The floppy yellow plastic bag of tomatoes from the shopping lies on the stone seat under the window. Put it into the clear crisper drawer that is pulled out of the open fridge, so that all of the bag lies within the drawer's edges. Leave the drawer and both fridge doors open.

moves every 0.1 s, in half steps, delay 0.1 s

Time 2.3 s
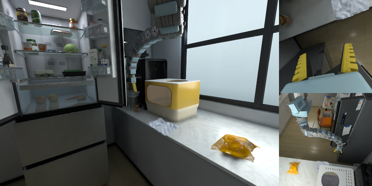C511 R483553544501600502550501413092e508454505

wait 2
Re511512496
Re518524493
Re518524493
Re513524495
hold
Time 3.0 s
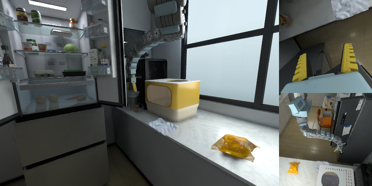C511 R483553544501600502550501413092e510458503

hold
hold
hold
Re517554481
Re518562473
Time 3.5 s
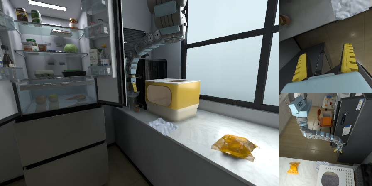C511 R483553544501600502550501413092e511459503

Re514554478
Re504536485
Re498526488
Re497522492
Re496520489
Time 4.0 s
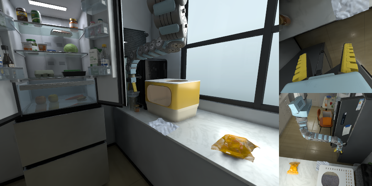C511 R483553544501600502550501413092e514471498

Re492524488
Re488526486
Re488522488
Re485522489
Re483522488
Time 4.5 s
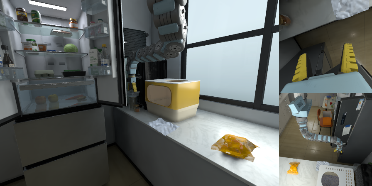C511 R483553544501600502550501413092e512477495

Re484518487
Re482518490
Re481518490
Re480518491
Re480518491
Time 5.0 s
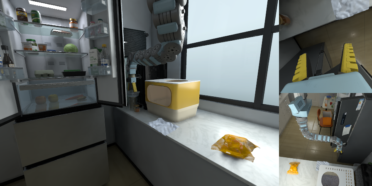C511 R483553544500600502550502413092e507482492

R508512506502506501500
R523526517503512503500
R535538524504520506500e517536505
R541544526508528508500
R539542521509534508500
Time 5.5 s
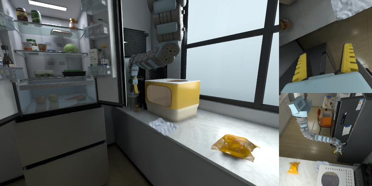C511 R487558548498600503542504409092e507489491

R539538517510534507500
R535534510510534507500
R534528506510534507500
R534528502512534507500
R537528496513534506500
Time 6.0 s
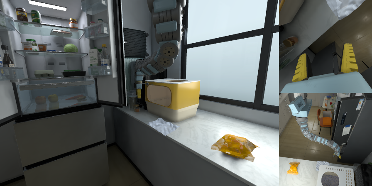C511 R497568552493599513511513401092e511500487

R539526491513534506500
R541526485513532506500
R546524478513534506500
R547522472514534504500
R549522467514534504500
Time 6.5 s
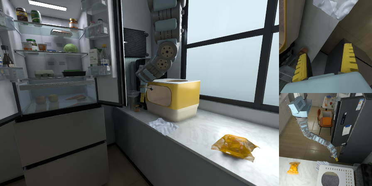C511 R509575549493596526478524405092e509511475

R551520461511534505500
R555522452508534506500
R559520449508534506500
R559520443507534505500
R561518439507536505500
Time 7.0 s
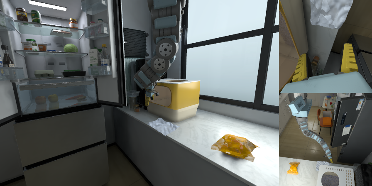C511 R522580539497593536450530418092e507520459

R564516436505536504500
R567516431502536505500
R569514430504536506500
R568514427501536507500e502504464
R572514424501536507500e504500469
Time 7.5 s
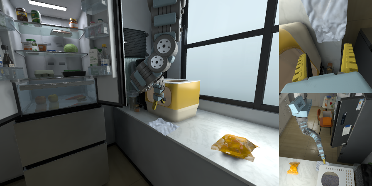C511 R541584521504591541424529442092e507524445

R571512426502534505500e508502471
R572510422500534504500
R573508427500536504500
R573508427500536504500
R573506425500536504500e518502488
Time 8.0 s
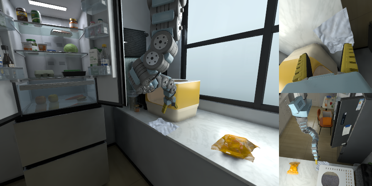C511 R564587498513591540407525474092e510525437

R576504428501536503500e521500496
R575506427501536503500e523500497
R566506432501534503500
R557504442501528503500
R538500462500518500500
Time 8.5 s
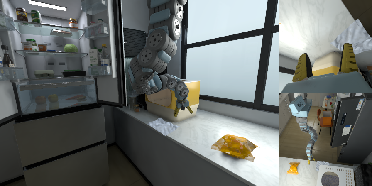C511 R584589478522591536402521506092e516526435

R517498486498508499500
hold
hold
hold
hold
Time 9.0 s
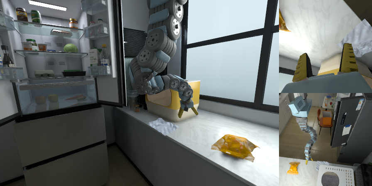C511 R589589473525591534403521514092e518526435

R502500501503502499500
R507500503
R513498506503502499500e509508499
R521496507503504497500e512512497
R524498504503506497500e515516491
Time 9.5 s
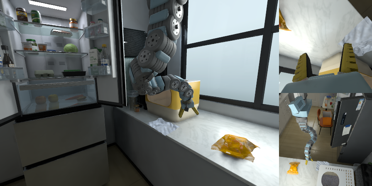C511 R591589474526590535404521516092e519527435

R528498505505506498500e518518488
R530498506506506496500e521520487
R533498505506508496500e524522484
R534500502505510498500e528526481
R538502499507510499500e531526478
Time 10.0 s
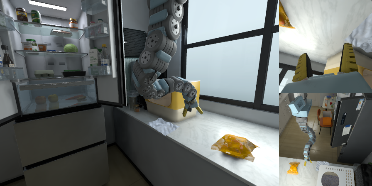C511 R600588476531587537406523524092e525532432

R539504495507510499500e535526474
R543506490507510499500e539526471
R544508484506510501500e541524470
R546508478504512502500e544522464
R547510472504514502500e546522459
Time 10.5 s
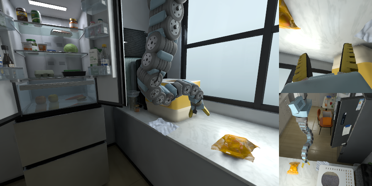C511 R611590473535585539409521535092e535539425

R545514465505514504500e546520454
R542516457502516505500e545516452
R543516451502516505500e544512449
R541518446502516505500e542508448
R539516440499518506500e542504448
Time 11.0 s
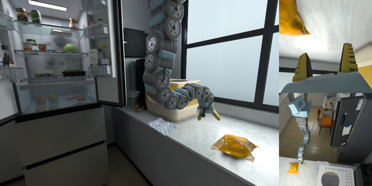C511 R623594464537586536414517547092e549544413

R537512440499518506500e542500448
R538510438501518507500e539498449
R535510434499518506500e536496452
R531508437499518506500e530494454
R526506439499518506500e527492457
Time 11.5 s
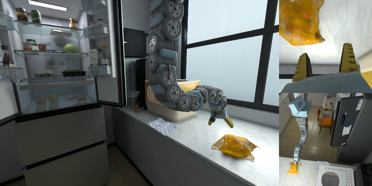C511 R633598447537588530422512561092e560544399

R523504442498516506500e524490460
R520504448498514506500e519490465
R517504455498512504500e517492470
R512502462498510504500e511492474
R508500471499508502500e508494482
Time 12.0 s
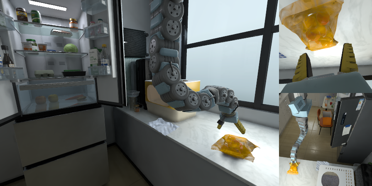C511 R640599431536590524432508573092e567542389

R507498479499506502500e506494487
R503500488e503496493
hold
hold
hold
hold
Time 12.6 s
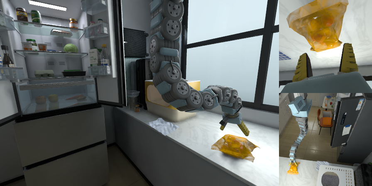C511 R642599427536591522434508575092e568541386

R503514499
R505532498500502500500
R508544497
R508552497
R509554495
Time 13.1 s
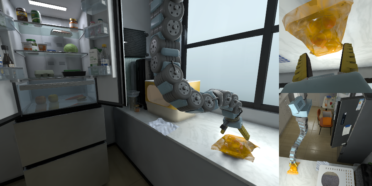C511 R643605427536591522435507576092e569543386

R508552497499502497500
R506542496
R505530498
R503516497
hold
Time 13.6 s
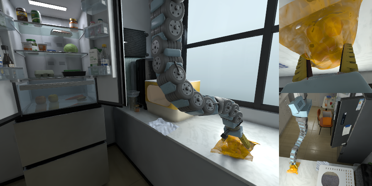C511 R645618426536591522436508576092e571546389

hold
R500500500500500500490
R502500501500500500460
R503500499500500500490
R500502500500500500490
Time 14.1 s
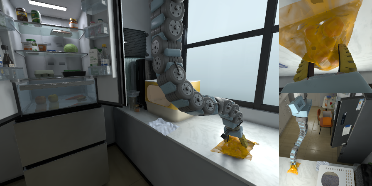C511 R645619426537591521436508576072e571546389

R498504499500500500490
R500500500500500500490
R500502500500500500490
R500502500500500500490
R498502499500500500490
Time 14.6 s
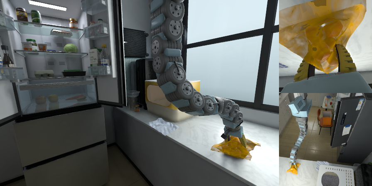C511 R645618426537591522435508576062e571546389

R498504499500500500490
R500504500500500500490
R501506498500500500490
R501506498500500500490
R502504496500500500490
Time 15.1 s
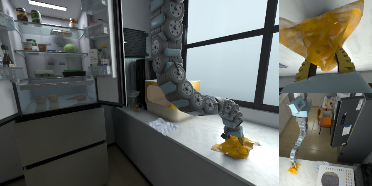C511 R645618427536590522435508576042e571546389

R501502498498502499490
R499502497498502499490
R498502499500500500490
R502502496500500500490
R501502498500500500490
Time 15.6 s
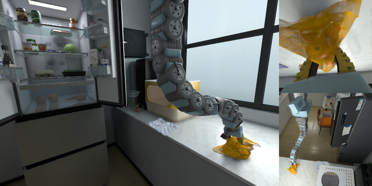C511 R645619426537591522436508576024e571547389

R500502500500500500490
R500502500500500500491
R501502498500500500493
R501504498500500500494
hold
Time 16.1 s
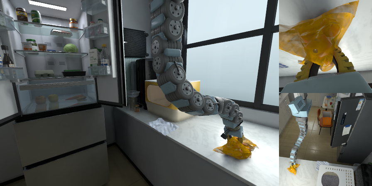C511 R645618426537590522436508576012e571546389

R498504499
hold
hold
hold
hold
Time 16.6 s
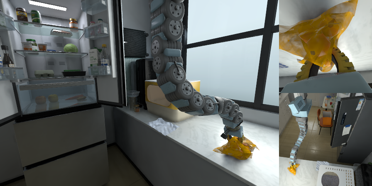C511 R645618426537591522436508576009e571546389

hold
hold
hold
hold
hold
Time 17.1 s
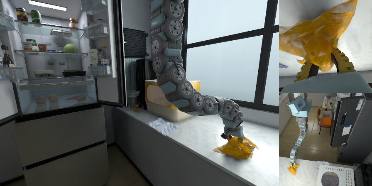C511 R645618426537590522436508576008e571546389

hold
hold
hold
hold
hold
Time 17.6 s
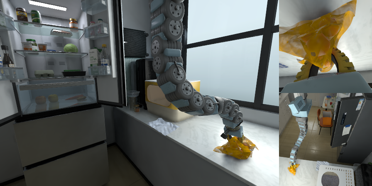C511 R645618426537590522436507576007e571546389

hold
hold
hold
hold
hold
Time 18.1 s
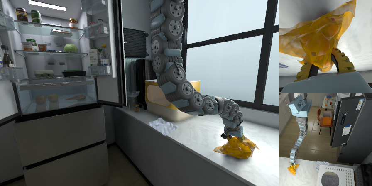C511 R645618426537590522436508576006e571546389

hold
hold
hold
hold
hold
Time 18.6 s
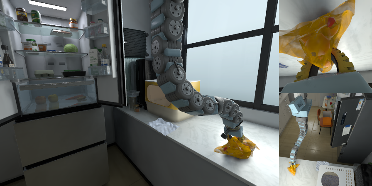C511 R645618426537590522436508576007e571546389

hold
hold
hold
hold
hold
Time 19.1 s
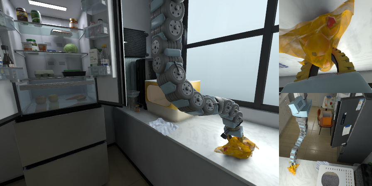C511 R645618426537590522436508576006e571546389

hold
hold
hold
hold
hold
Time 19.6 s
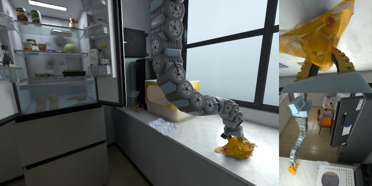C511 R645618426537590522436507576006e571546389

hold
hold
R499506497498500499490
hold
hold
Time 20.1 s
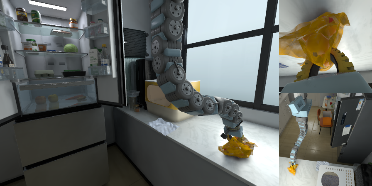C511 R645618427537590521436508576000e571546389

hold
hold
hold
hold
hold
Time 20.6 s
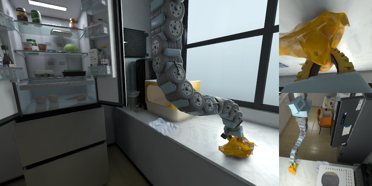C511 R645618426537590522436508576000e570546389

hold
hold
hold
hold
R499492497
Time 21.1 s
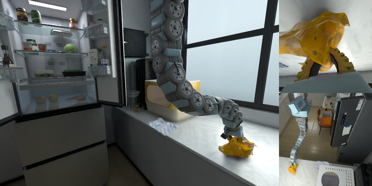C511 R645618426537590521436508576000e570546389

R499476497
R500458500
R501442503
R502428501
R506418502
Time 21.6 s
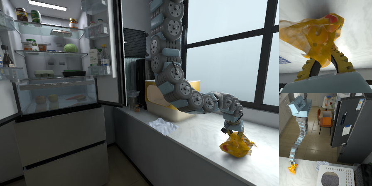C511 R645610426537590521436509576000e570544387

R506414502
R504408502502498501500
R506404501
R508406501
R509408504501500498500
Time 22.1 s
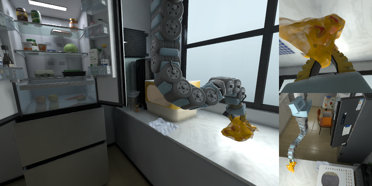C511 R645586426537590522436508576000e571536385

R509410504
R510420502
R510430502503500499500e529470493
R506450502e527470479
R504466500e523474477
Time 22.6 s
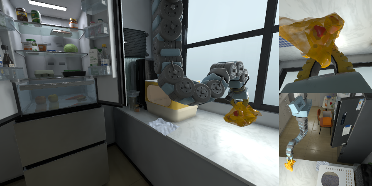C511 R647562427539589523436508576000e577528385

R504480502e514484487
R502490501
R499498502
R502498501
hold
